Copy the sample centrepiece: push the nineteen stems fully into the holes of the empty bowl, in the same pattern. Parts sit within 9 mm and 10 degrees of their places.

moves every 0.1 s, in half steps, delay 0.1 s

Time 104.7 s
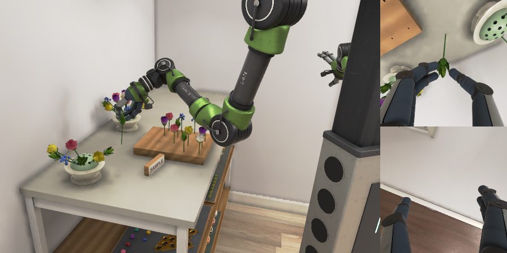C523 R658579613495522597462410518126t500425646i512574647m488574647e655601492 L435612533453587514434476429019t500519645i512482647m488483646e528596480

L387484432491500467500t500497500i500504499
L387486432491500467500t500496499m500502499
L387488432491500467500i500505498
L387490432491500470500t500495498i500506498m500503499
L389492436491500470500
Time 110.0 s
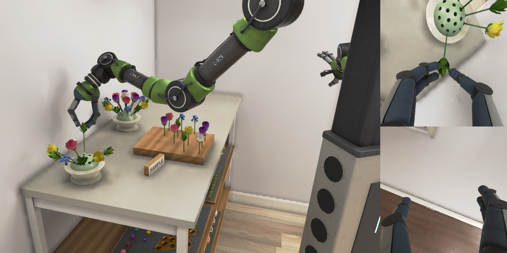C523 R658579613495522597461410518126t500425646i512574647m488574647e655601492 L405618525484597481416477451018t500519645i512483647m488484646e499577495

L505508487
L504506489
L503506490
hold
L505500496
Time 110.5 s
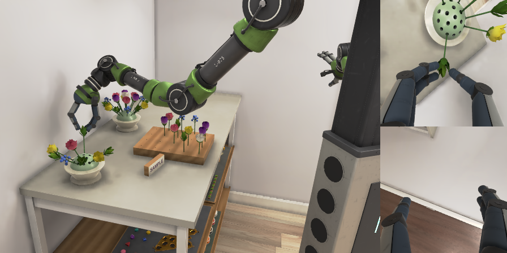C523 R658579613495522597461410518126t500425646i512574647m488574647e655601492 L405620523484597481416477451018t500519645i512483647m488484646e500578493

L504498497
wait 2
L504502493
L505508487
L507512483
L507512483
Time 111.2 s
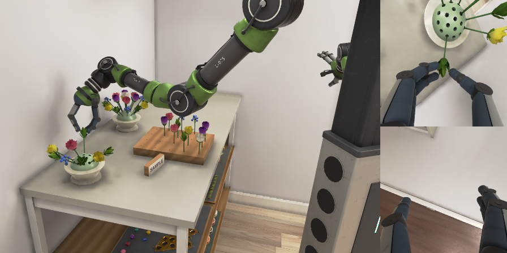C523 R658579613495522597461410518126t500425646i512574647m488574647e655601492 L406621522484597481416477451018t500519645i512483647m488484646e500579493

L504506489
L504502493
hold
hold
hold
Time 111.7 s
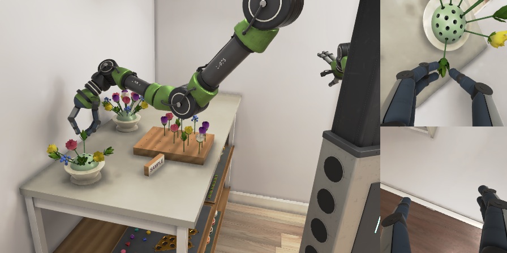C523 R658579613495522597461410518126t500425646i512574647m488574647e655601492 L406622520484597481416477451018t500519645i512483647m488484646e502581491

hold
hold
L502500497
hold
hold
Lt500498500i500503499
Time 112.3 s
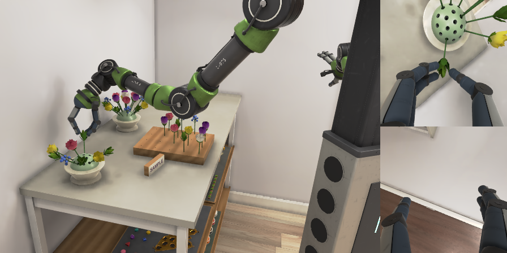C523 R658579613495522597461410518126t500425646i512574647m488574647e655601492 L406622520484597481416477451018t500519645i512483647m488484646e502581491

Lt500499500i500501500m500500501
Lt500502500i500498500m500498500
Lt500503500i500497500m500497500
Lt500504500i500496500m500495500
Lt500508500i500491500m500491500
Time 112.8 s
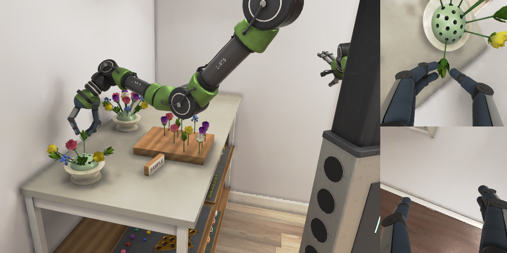C523 R658579613495522597461410518126t500425646i512574647m488574647e655601492 L406623520484597481416477451023t500522645i512481647m488481646e502581491

Lt500510500i500488500m500488500
hold
Lt500505500i500494500
hold
hold
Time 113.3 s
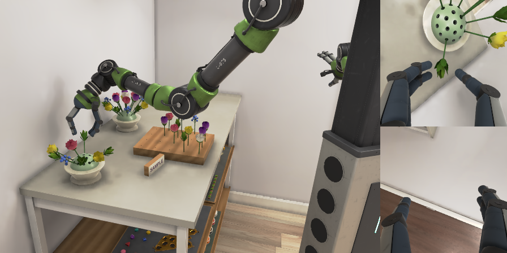C523 R658579613495522597461410518126t500425646i512574647m488574647e655601492 L406623520484597481416477451045t500532645i512469647m488470646e502581491

hold
L504488500
L507474504
L510456508
L515444511
L528440511501504498500
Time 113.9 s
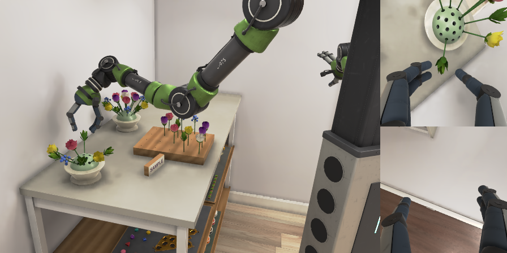C523 R658579613495522597461410518126t500425646i512574647m488574647e655601492 L407617521484597481416477451045t500532645i512469647m488469646e502580492

L548444513503510495500
L575458514505518491500
L601472515508526486500
L622486515511532485500
L629494515511534483500
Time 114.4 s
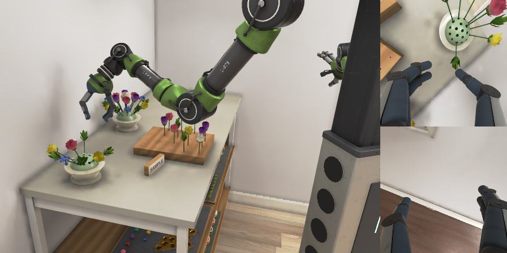C523 R658579613495522597461410518126t500425646i512574647m488574647e655601492 L424608525488599487409484463045t500532645i512469647m488469646e511587489

L634504515510534483500
L632510514511534481500
L632514514511536481500
L630516513511536481500
L632520514511536481500
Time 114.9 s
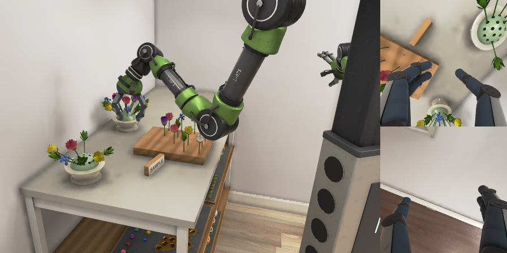C523 R658579613495522597461410518126t500425646i512574647m488574647e655601492 L453611528499600497401499488045t500532645i512469647m488469646e527595480

L630522513511536481500
L628524512511534481500
L626526513511534481500
L617528512510532483500
L603528509509528484500
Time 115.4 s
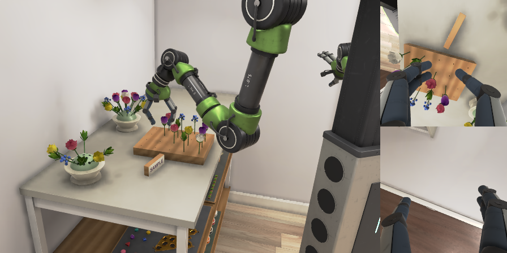C523 R658579613495522597462410518126t500425646i512574647m488574647e655601492 L481616532512599503402512515045t500532645i512469647m488469646e541600470

L586526506507522488500
L571526505506518490500
L553530504505514491500
L535536503
L520538502
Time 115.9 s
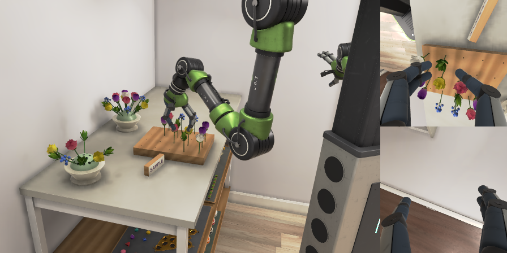C523 R658579613495522597462410518126t500425646i512574647m488574647e655601492 L496623533520598505406518529045t500532645i512469647m488469646e548601462

L511536501
L507528499
hold
hold
hold
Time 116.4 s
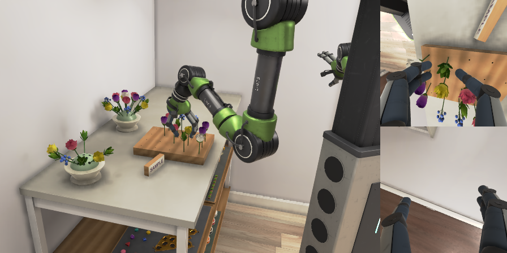C523 R658579613495522597462410518126t500425646i512574647m488574647e655601492 L498628534521598505406518529045t500532645i512469647m488469646e549601460

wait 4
L498498499
hold
hold
hold
Lt500496500i500505500m500503501
Lt500495500m500504501
Lt500495500i500506500
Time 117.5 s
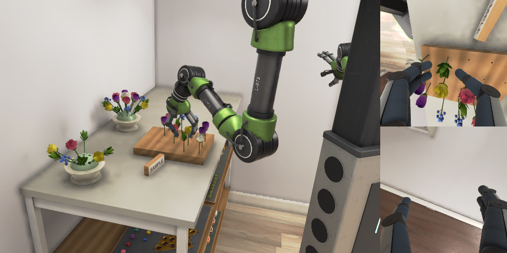C523 R658579613495522597462410518126t500425646i512574647m488574647e655601492 L498628534521598505406518529040t500529646i512472647m488471647e549601460

Lt500495500i500506500m500505500
Lt500495500i500505500m500506500
Lt500495500i500506500m500506500
Lt500495500i500506500m500506500
Lt500495500i500506500m500506500
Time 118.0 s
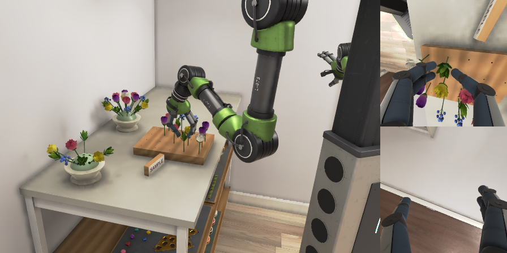C523 R658579613495522597462410518126t500425646i512574647m488574647e655601492 L498628534520598505406518529026t500522645i512480647m488479647e549601460

Lt500495500i500506500m500506500
Lt500501500i500501500m500506500
Lt500501500m500506500
Lm500506500
Lm500506500
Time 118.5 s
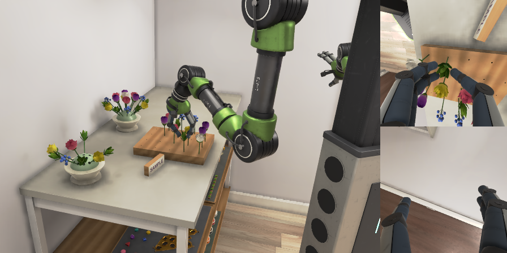C523 R658579613495522597462410518126t500425646i512574647m488574647e655601492 L498628534521598505406518529021t500522646i512480647m488486647e549601460

Lm500503499
Lt500495498i500505498
Lt500492498i500507498m500504498
L501498498t500493498i500505498m500503498
L501484498
L501466498i500505499
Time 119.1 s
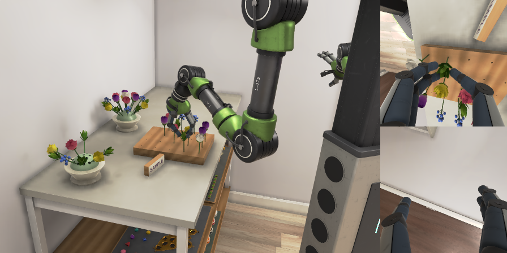C523 R658579613495522597462410518126t500425646i512574647m488574647e655601492 L498627534521598505406518529019t500521645i512481647m488488647e549601460

L501450498m500504499
L498442499
L489446496496500503500
L476454494492500507500i500506498
L454464488486500513500
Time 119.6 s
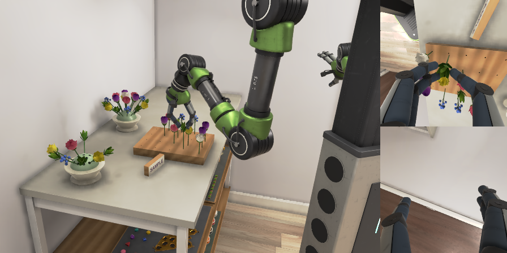C523 R658579613495522597462410518126t500425646i512574647m488574647e655601492 L497617534519598504406518528019t500521645i512481647m488488647e547601464

L434472484480500519500
L413478479476500526500m500505498
L401482477472500530500t500494498
L396484474471500532500i500506498
L395488476468500533500t500493498
